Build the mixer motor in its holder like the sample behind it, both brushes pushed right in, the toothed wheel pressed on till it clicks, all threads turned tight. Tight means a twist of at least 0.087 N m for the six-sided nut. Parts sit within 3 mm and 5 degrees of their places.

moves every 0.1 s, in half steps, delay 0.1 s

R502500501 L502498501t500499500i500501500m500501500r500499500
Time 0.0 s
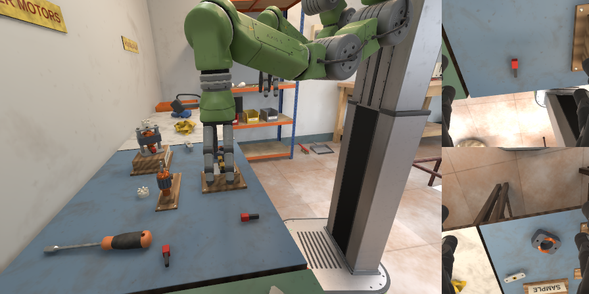C521 R549524463500600500495500400126t518426647i518574647m482574647r482426647e613489496 L498545348500600500505500600126t518574647i518426647m482426647r482574647e567497379

R504502506t500506500i500494500m500494500r500506500 L503490503t500494500i500506500m500506500r500494500
R508506513t500512500i500489500m500489500r500511500 L504478508t500488500i500512500m500512500r500488500
R515514530t500511500i500489500m500489500r500511500 L513478530500516500500t500489500i500512500m500512500r500488500
R522522548t500509499i500490499m500490499r500510499 L526492560500540500500t500491500i500511500m500511500r500489500
R527528558t500506500i500489500m500489500r500511500 L538506582500554500500t500494500i500511500m500511500r500489500
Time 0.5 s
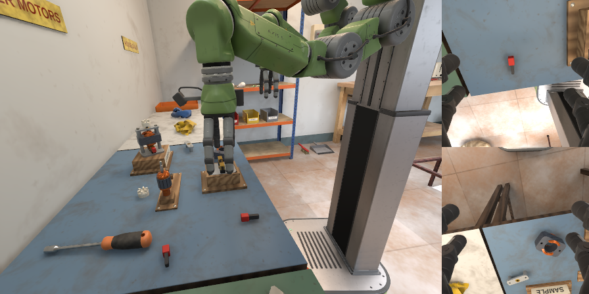C521 R551527469500600500495500400106t518439647i518561647m482561647r482439647e618492498 L500542355500600500519500598105t518561647i518440647m482440647r482560647e570498382

R529530558t500505500i500489500m500489500r500511500 L540514594500558500500t500495500i500511500m500511500r500489500
R524524548t500505500i500488500m500488500r500512500 L539520598500560500500t500495500i500504500m500504500r500496500
R516516533t500507500i500489500m500489500r500511500e516502501 L537524597501562498500t500493500i500504500m500504500r500496500e546530532
R509508516t500508500i500489500m500489500r500511500 L531524597503564499500t500501500
Rt500508500i500488500m500488500r500512500 L524524597503564499500t500490501i500523499m500523499r500477499
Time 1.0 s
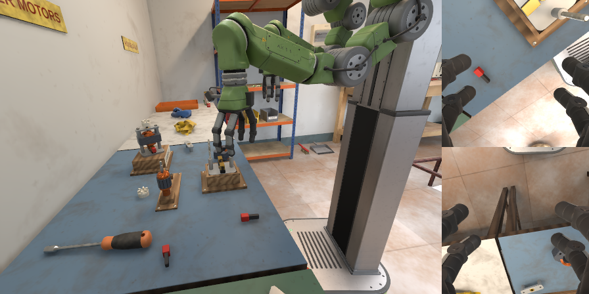C521 R557533479500600500495500400079t518449647i518544647m482544647r482456647e627495499 L510547380500600499569501572087t518553647i518450647m482450647r482550647e583505392

R500500500t500508500i500488500m500488500r500512500 L515524600503564499500t500500499i500501500m500501500r500499500
Rt500509500i500495500m500495500r500505500 L508524602501564498500t500496500i500502500m500502500r500498500
Rt500509500i500495500m500495500r500505500 L500522601500564500500t500500499i500490500m500490500r500510500
Rt500511500 L491522601502564501500t500499500
Rt500505499i500489498m500489498r500511498 L483524600503562499500
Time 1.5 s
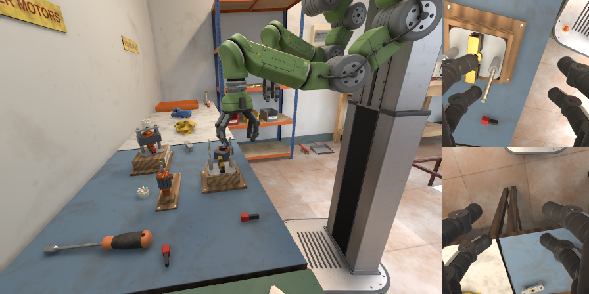C521 R556533479500600500495500400054t518463647i518533647m482533647r482467647e627495499 L511554407500600499598500520080t518549647i518453647m482453647r482547647e585508398

Rt500520495i500468490m500468490r500532490 L475522599503562499500
Rt500502500i500499500m500499500r500501500 L469520597502562501500
Rt500499501i500510502m500510502r500490502 L468520595502560501500
L469524591502558501500
L472528583502554501500
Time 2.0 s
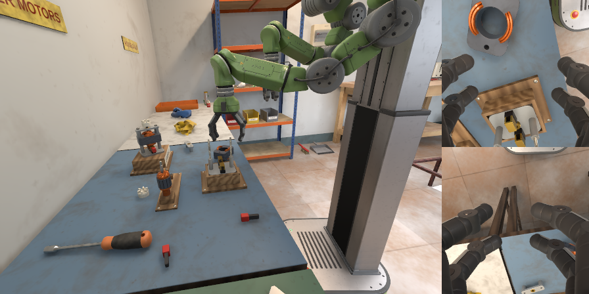C521 R556533480500600500495500400044t518469646i518529646m482529646r482471646e627495499 L503560434501600499593499464082t518549647i518451647m482451647r482549647e574508407

L480530561504538501500
L490530528503518503500
L498522506501504503500
L503508499
hold
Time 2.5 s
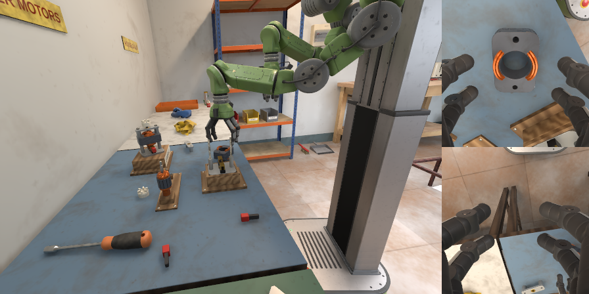C521 R556533480500600500495500400047t518469646i518531646m482531646r482469646e627495499 L500567442500600500585500448082t518549647i518451647m482451647r482549647e570508410

hold
hold
L500500500
L500502500
L501512498
L501522498
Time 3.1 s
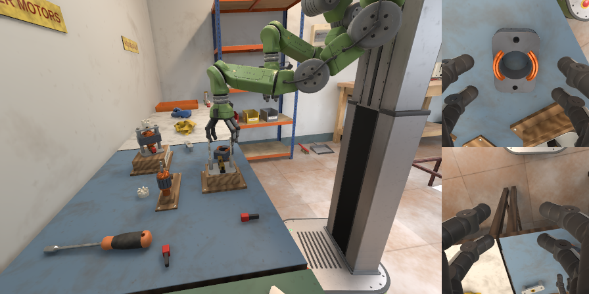C521 R556533480500600500495500400047t518469646i518531646m482531646r482469646e627495499 L500567442500600500585500448082t518549647i518451647m482451647r482549647e570509410

L501532498500498500500
L501536498
L501538498
L503534499t500496500i500503500m500503500r500497500
L503526499t500494500i500504500m500504500r500496500
